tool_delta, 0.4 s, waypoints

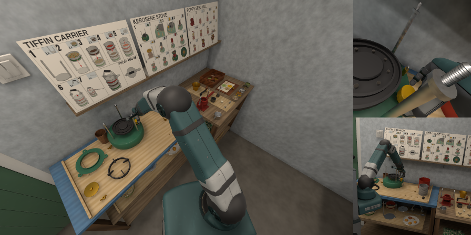R -272 667 564, -12 99 -4, -49 -2 87, 29, tips 15 16 124, 15 78 125, 7 43 74. Base. Camera 773, 0 75 66, 100 0 0

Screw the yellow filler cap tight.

R501500501503478468501t500500500i500500500m500500499 B500500500
